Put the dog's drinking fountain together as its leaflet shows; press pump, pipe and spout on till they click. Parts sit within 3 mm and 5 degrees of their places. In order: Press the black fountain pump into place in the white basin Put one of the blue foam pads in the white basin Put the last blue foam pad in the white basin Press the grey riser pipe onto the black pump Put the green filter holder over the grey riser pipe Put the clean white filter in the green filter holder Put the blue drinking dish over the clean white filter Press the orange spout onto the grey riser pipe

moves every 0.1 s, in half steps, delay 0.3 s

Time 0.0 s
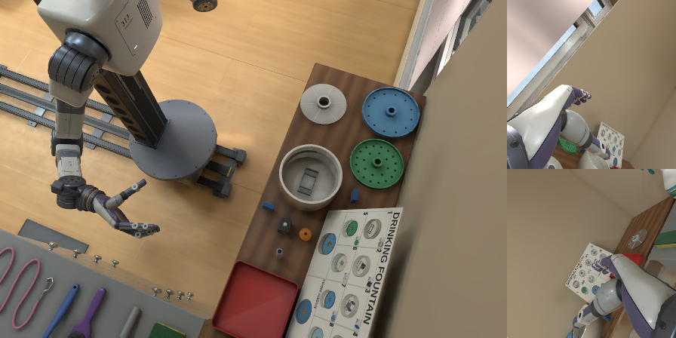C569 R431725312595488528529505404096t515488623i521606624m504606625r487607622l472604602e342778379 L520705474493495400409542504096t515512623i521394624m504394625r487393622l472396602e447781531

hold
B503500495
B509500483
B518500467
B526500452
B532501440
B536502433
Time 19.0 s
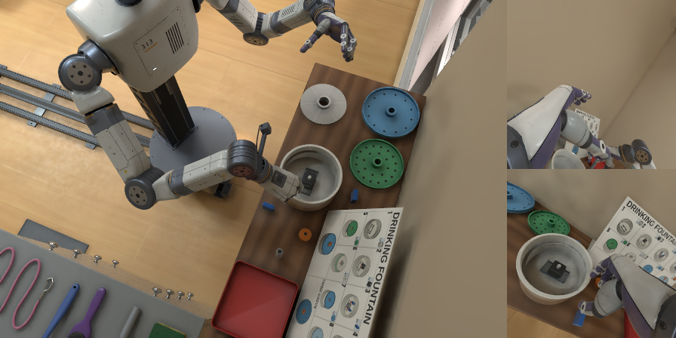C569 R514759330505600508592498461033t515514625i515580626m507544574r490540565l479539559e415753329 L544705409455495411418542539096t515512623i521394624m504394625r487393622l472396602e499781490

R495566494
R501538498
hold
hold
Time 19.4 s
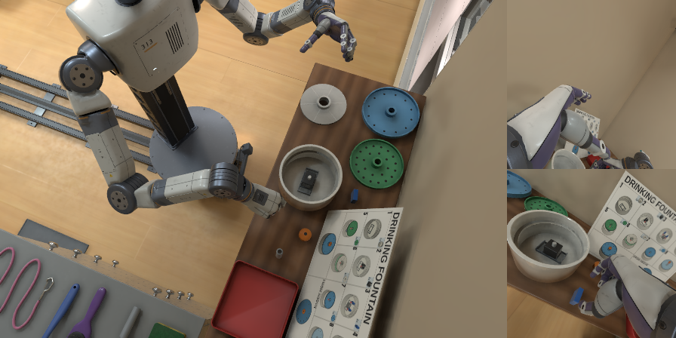C569 R507772325506599513592499461033t515514625i515580626m507544574r490540566l479539559e406759330 L544705409455495411418542539096t515512623i521394624m504394625r487393622l472396602e499781490

hold
R500520500
R500538500502500501500
R499544502
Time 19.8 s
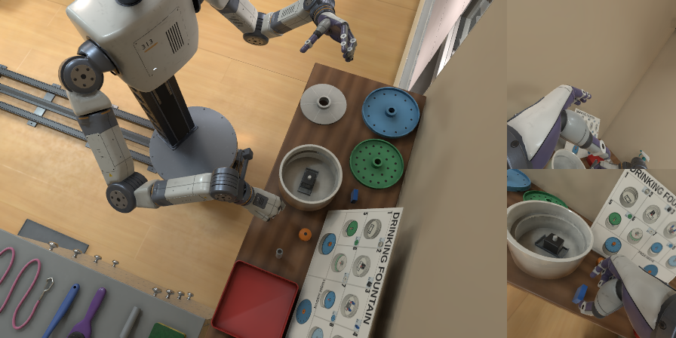C569 R507775325506599512592499461033t515514625i515580626m507544574r490540566l479539559e405760331 L544705409455495411418542539096t515512623i521394624m504394625r487393622l472396602e499781490

R500534500
R500520500
hold
hold
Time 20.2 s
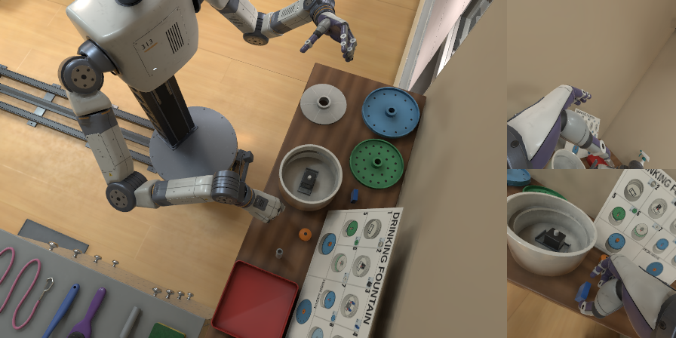C569 R507781325505599513592500461033t515514625i515580626m507544574r490540566l479539559e404762332 L544705409455495411418542539096t515512623i521394624m504394625r487393622l472396602e499781490

hold
Rt500512500i500488500
hold
Rt500512500i500488500
Rt500502499i500496499
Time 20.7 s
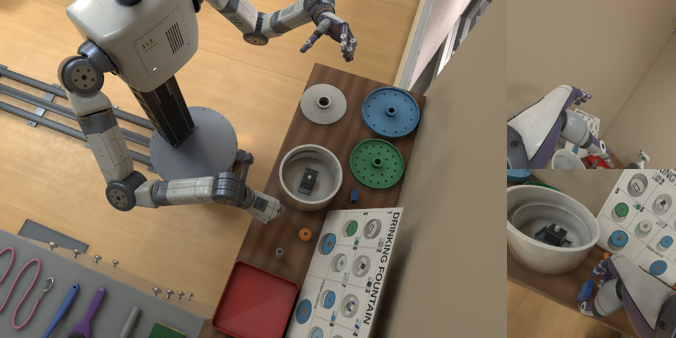C569 R507784325505599513592500461033t515514625i515580626m507544574r490540566l479539559e404762333 L544705409455495411418542539096t515512623i521394624m504394625r487393622l472396602e499781490

Rt501506498i501492498m500500498r500501498l500501499
Rt501511497i502488497m500500497r500500497l501500497
Rm500500497r500500497l501500497
Rt501512497i501488497m500500497r500500497l501500497
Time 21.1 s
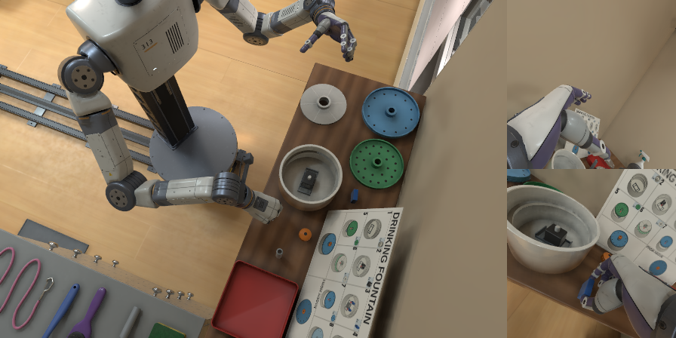C569 R507784325505599513592500461019t515523625i515571626m507544574r490540566l479539559e404762333 L544705409455495411418542539096t515512623i521394624m504394625r487393622l472396602e499781490

R500490500m500500497r500500497
R500472500m500500497r500500497l500500498
R500446500e510478483
R500424500m500500497r500501497l500500498e516468477
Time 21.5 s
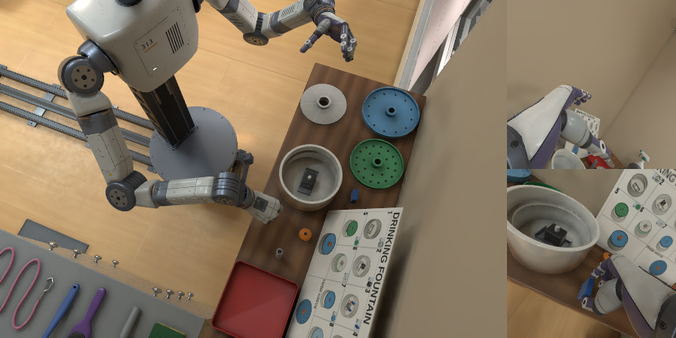C569 R507784325505599513592500461018t515523624i516569626m507544570r490540562l479539556e404762333 L544705409455495411418542539096t515512623i521394624m504394625r487393622l472396602e499781490

R499430502
R500464500
Rt500512498m500500497r499501498l500501499
hold
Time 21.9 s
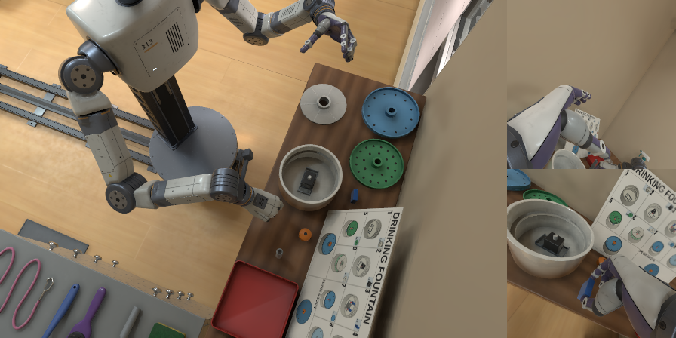C569 R507772325506599513592500461018t515523624i515569625m507544566r490540559l479539553e406757329 L544705409455495411418542539096t515512623i521394624m504394625r487393622l472396602e499781490

R500500500
R500494503m500501499r500501499l500501499
R502460504
R510426507
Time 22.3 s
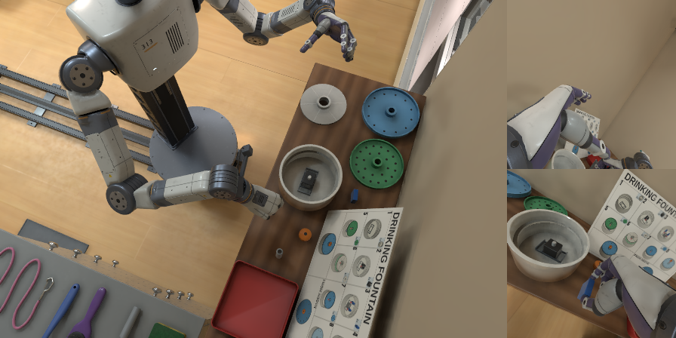C569 R507769325505599513592500461018t515523624i515569625m507544563r490541557l479540552e407757328 L544705409455495411418542539096t515512623i521394624m504394625r487393622l472396602e499781490

R528414522
R549426542
R569448559
R580472567500498500500
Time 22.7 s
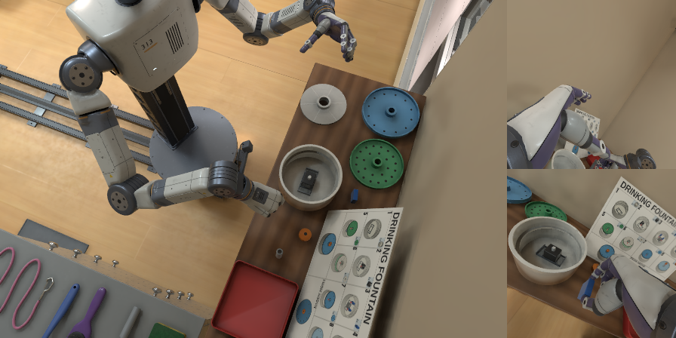C569 R508759326506599513592500461019t515523624i515569625m507545562r490542556l478541551e413752327 L544705409455495411418542539096t515512623i521394624m504394625r487393622l472396602e499781490

R582490568
R583500569
R579518566
R571540563
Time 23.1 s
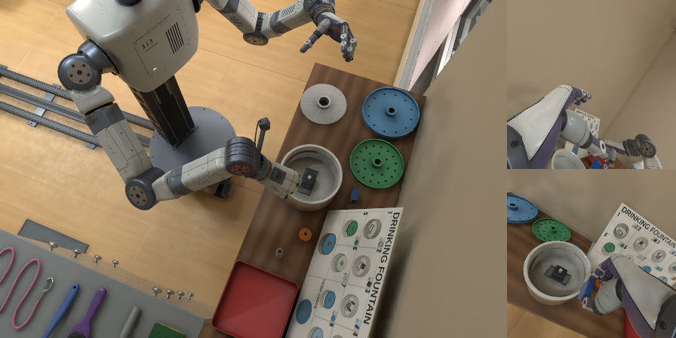C569 R523750338505599513592501462019t515523624i515569625m507545562r490542556l478541551e430746332 L544705409455495411418542539096t515512623i521394624m504394625r487393622l472396602e499781490

R554568548
R535588530500498500500
R516588512
R507576505
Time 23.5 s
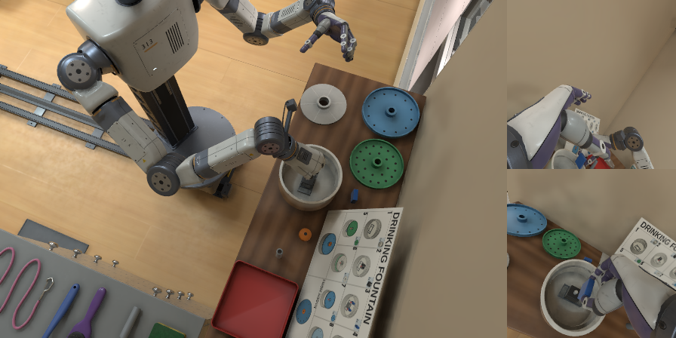C569 R537754350505599513592501462019t515523624i515569625m507545562r490542556l478541551e439744340 L544705409455495411418542539096t515512623i521394624m504394625r487393622l472396602e499781490

R500558500
R498546499
R498526499
R500510500
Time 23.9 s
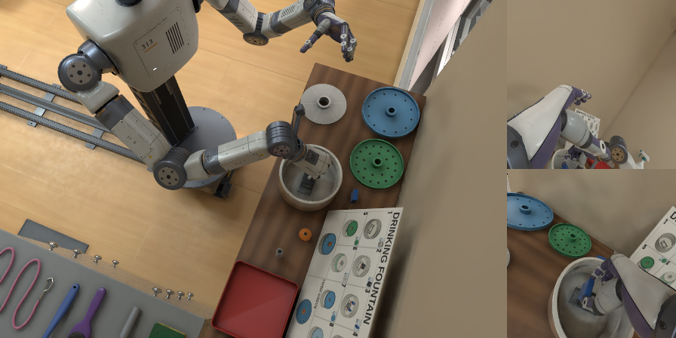C569 R542772354504599514593501463019t515523624i515569625m507545562r490542556l478541551e439752346 L544705409455495411418542539096t515512623i521394624m504394625r487393622l472396602e499781490

hold
hold
R500502500
R498506499501502498500
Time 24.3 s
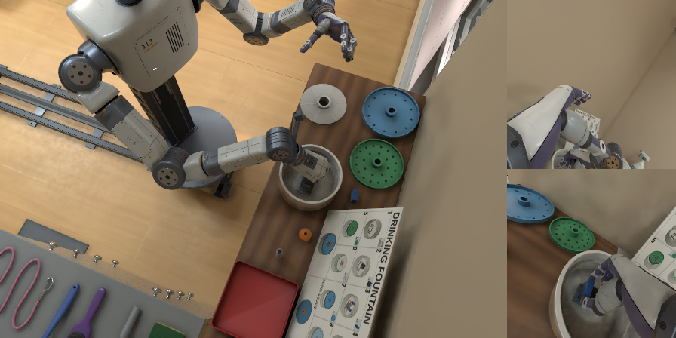C569 R542777354505599514593501463019t515523624i515569625m507545562r490542556l478541551e438753346 L544705409455495411418542539096t515512623i521394624m504394625r487393622l472396602e499781490

R498512499e492502494
R498514499e493502495
R500512500
R500508503
R502508504
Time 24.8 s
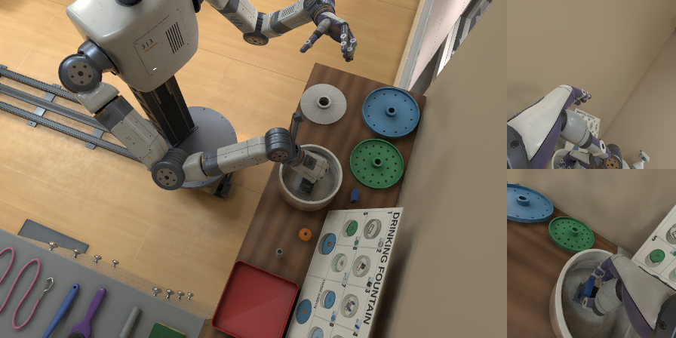C569 R542778353505599514592500462019t515523624i515569625m507545562r490542556l478541551e437754345 L544705409455495411418542539096t515512623i521394624m504394625r487393622l472396602e499781490

R500512503
R500514500
R500512500
hold
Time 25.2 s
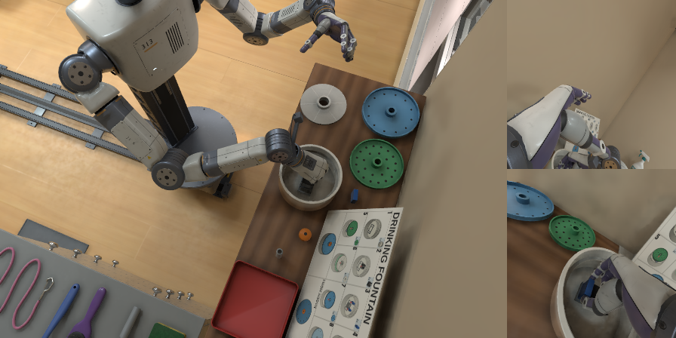C569 R542780354505599514592500462019t515523624i515569625m507545562r490542556l478541551e437754346 L544705409455495411418542539096t515512623i521394624m504394625r487393622l472396602e499781490

R500502500
hold
hold
Lm500501500
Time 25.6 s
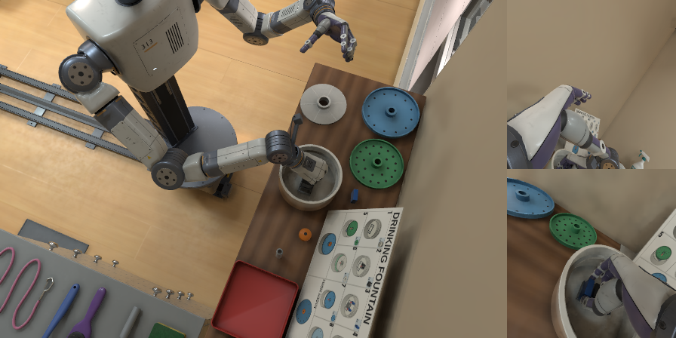C569 R542782354505599514592500462019t515523624i515569625m507545562r490542556l478541551e437755346 L544705409455495411418542539096t515512623i521394624m504394625r487393622l472396602e499781490

Li498500500m500515500r500508501l500501501
Li496500500m500547485r500538496l502520507
Li495500500m501555465r502563471l505552498
Lm502541453r502553451l507562471
Li498500500m502517465r502526452l505540452
Lr501504473l502513464
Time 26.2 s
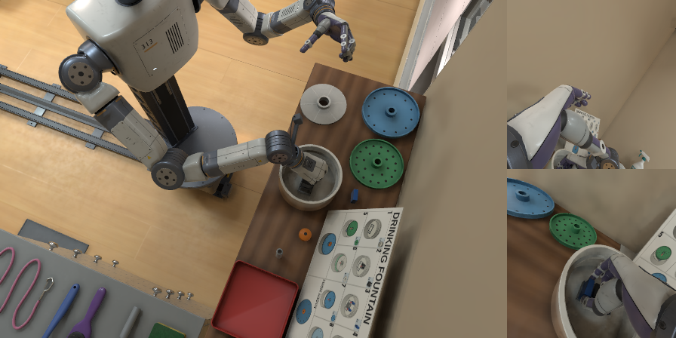C569 R542782354505599514592500462019t515523624i515569625m507545562r490542556l478541551e437755346 L544705409455495411418542539085t515512623i518395624m504428618r487420621l473409608e499781490

Ll500500483
Lm500500498r500500497
Rt501506499i501494499 Lt500489501i500511501m500500499r500500499l500499497
Rt499500500i500499500
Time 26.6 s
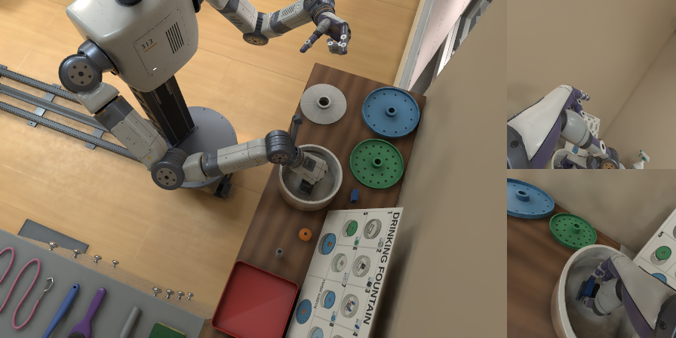C569 R542782354505599514592500462019t515523624i515569625m507545562r490542556l478541551e437755346 L544705409455495411418542539071t515512623i516395624m506456576r490460569l479462565e499781490

Rt500498500i500502500 Lt500486501i500513501
Rt500496500i500504500 Lt500488500i500513500
Rt500492500i500509500m500499503r500499502l500499502 Lt500487500i500513500l501500500
Rt501493500m500499506r500497503l501497503 Lt500496500i500504500
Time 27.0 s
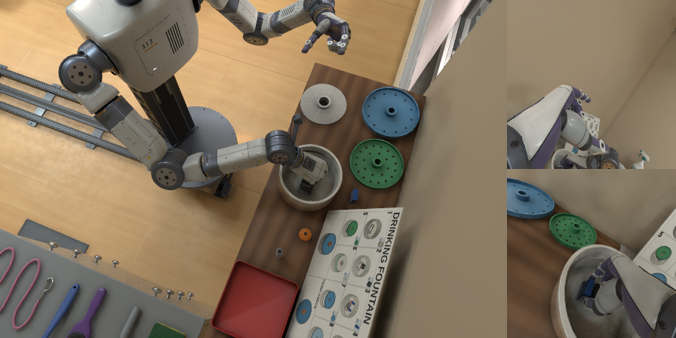C569 R542782354505599514592500462020t515522624i515570625m507545562r490542556l478541551e437755346 L544705409455495411418542539058t515504624i515404625m506456574r490460566l478461560e499781490

Rt501496500r500499506l501499505 Lt501484499i501514499m500500498r500500498l501500498
Ri500501500m500500506r500500504 Lt500496500i500503500m500500501r500500499l500500499
Rm500500506r500499503l500500502 Lt500501500m500500501r500500501
Rr500500502l500500502 Lt499503500m500500501r500500501l500500501
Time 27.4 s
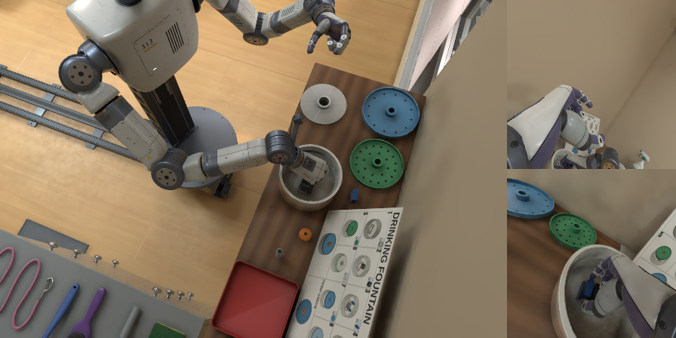C569 R542782354505599514592500462031t514515624i515578626m507544565r490541558l478540553e437755346 L544705409455495411418542539038t515490624i516418625m506456574r490460566l479461560e499781490

Rr500500502 Li499498500
Rt500501500m499500501r500500502l500500502 Lt500499500
R498488499501504498500r500500502l500500502 L504508491503502495500
R497466498503510495500m500500501r500500502 L511520474510504485500
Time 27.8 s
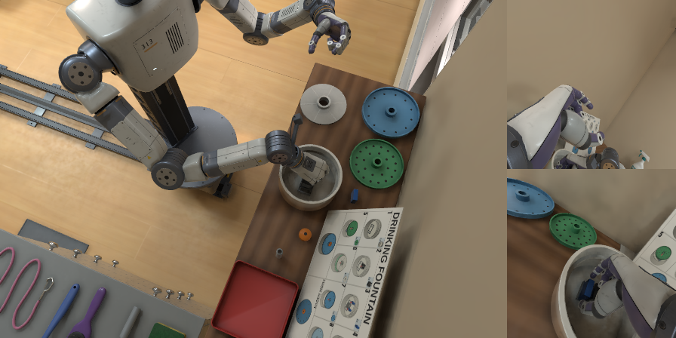C569 R542782354505599514592500462032t515514624i515579626m507544573r490540563l478539557e437755346 L544705409455495411418542539033t515487624i516421625m506456575r490460566l479461559e499781490

R492446484507518490500 L518532457517508476500
R482436460508524489500 L523540447522510472500
R469440436509530487500 L524542446524510470500
R460450422510532485500 L522542445524510470500
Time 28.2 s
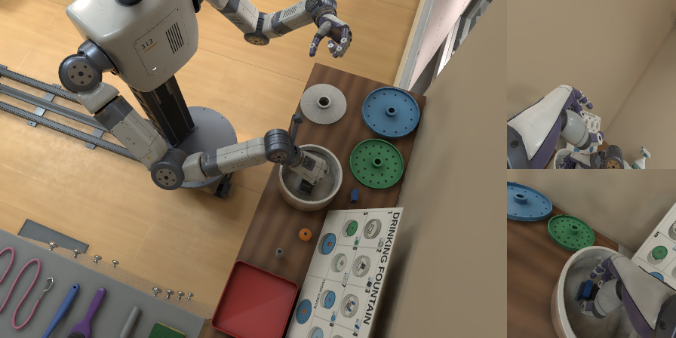C569 R542779354507599515591499459031t515515624i515579626m506544574r490540565l478539559e436755346 L545707407454500411421545541033t515486624i515420625m506456574r490460566l479461560e501780490

R454462413513532485500e447504460 L522542445522510469500
R454470409513532485500e446502459 L523544443522508469500
R456474407512532486500e450504467 L523544443525508469500
R454476409510532485500e453508476 L523544443525510469500
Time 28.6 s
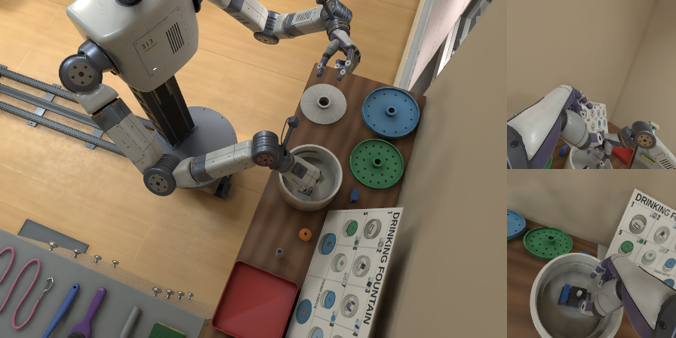C569 R536767343520596518581494442031t515515624i515579626m506544574r490540566l478539559e430756341 L549717396450524417435553554033t515486624i515420625m506456574r490460566l479461560e510775486

R456474410510532485500 L522542445524510470500
R455476412510532485500 L521544443522508469500
R453474410510532485500 L521544443522508469500
R453474408510532485500 L522544442522510469500
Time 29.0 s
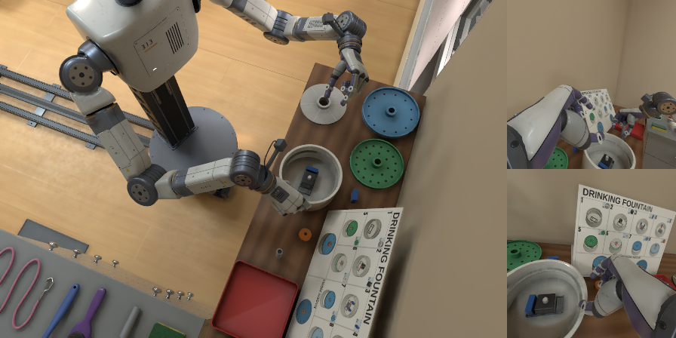C569 R526760321537591520562492422031t515515624i515579626m506544574r490540566l478539559e417757334 L554728383453551428454556569033t515486624i515420625m506456574r490460566l479461560e521767479

R454474409513532485500 L522544442524510470500
R456474410513532485500 L521544443525510469500
R455478412510532485500 L521544443523508467500
R457480413509530487500e478494487 L519544442523508467500
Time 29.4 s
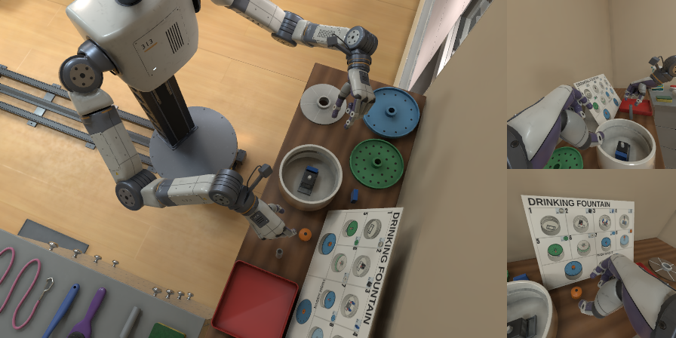C569 R518755305549585517544492411031t515515624i515579626m506544574r490540566l478539559e412758332 L558737373460568439469553579033t515486624i515420625m506456574r490460566l479461560e526762473

R461490423509528487500e480496491 L519544442522510469500
R470502439508524489500 L520544441522510469500
R482512463505516493500 L519546442522510469500
R492506484502508497500 L519546442522508469500
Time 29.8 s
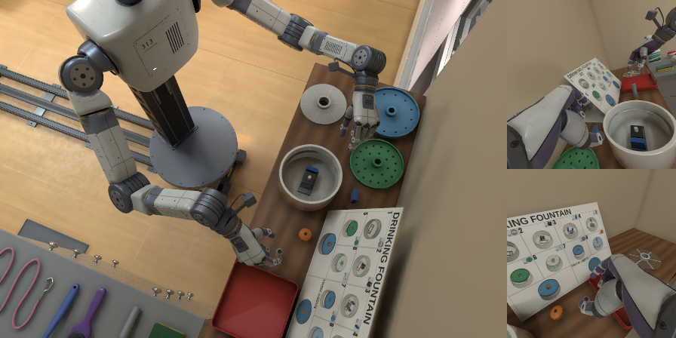C569 R509750287561578512523497403031t515515624i515579626m506544574r490540566l478539559e407758329 L563747362474585454486544589033t515486624i515420625m506456574r490460566l479461560e531755463

L519548442523508467500
L519548442523510467500
L519548442523510467500
L518548444522510469500
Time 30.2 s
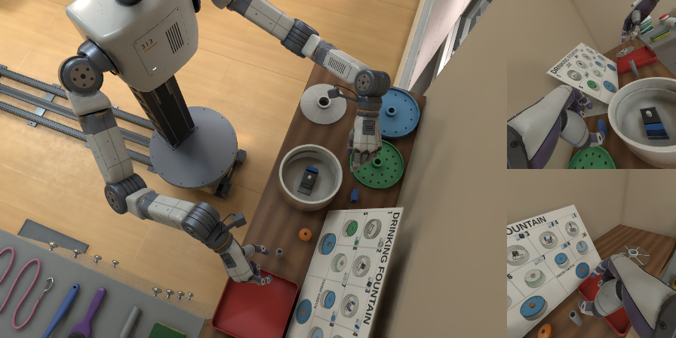C569 R504750278567574507511500401031t515515624i515579626m506544574r490540566l478539559e404758329 L568758349493596472503529596033t515486624i515420625m506456574r490460566l479461560e533745448

L514552449521508471500
R500500500 L510554458521508471500
L507542473516506477500
L504520488
